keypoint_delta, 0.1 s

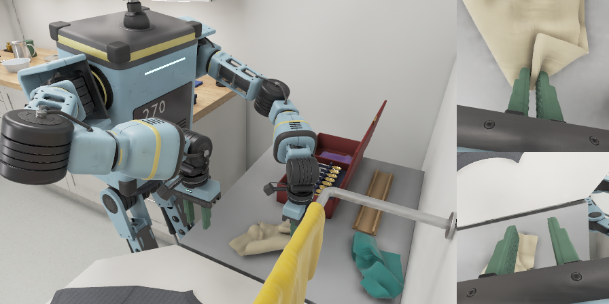R -88 576 654, 1 100 -1, -86 1 51, 37. L 175 700 740, -1 100 1, 52 0 86, 10. Base. Camera 750, -1 50 86, 100 2 0

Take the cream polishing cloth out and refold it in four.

R500500500 L502504499499500495504500503 B500500500
